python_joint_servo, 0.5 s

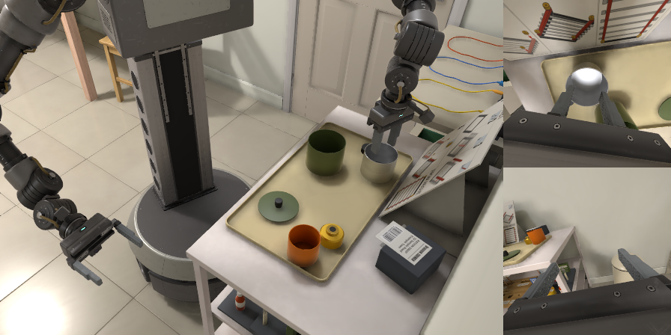R joints -12 48 -38 92 25 22 -139, 449 -350 725, 90 43 -8, 43 -90 0, 110. L joints 74 47 -85 97 -83 -12 -40, 500 350 802, 0 0 -100, 4 -100 0, 47. Torso joints 709. Base. Camera 1094 -374 1545, -63 36 -69, 49 87 0
right.servo_j([-0.217, 0.844, -0.657, 1.605, 0.429, 0.375, -2.426])
right.gripper.move(0.110)
left.servo_j([1.284, 0.826, -1.492, 1.688, -1.454, -0.206, -0.692])
left.gripper.move(0.047)
torso.move(0.709)
base.move(0.000, 0.000, 0.000)

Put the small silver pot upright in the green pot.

right.servo_j([-0.215, 0.840, -0.658, 1.598, 0.429, 0.380, -2.427])
left.servo_j([1.292, 0.815, -1.559, 1.667, -1.398, -0.211, -0.700])
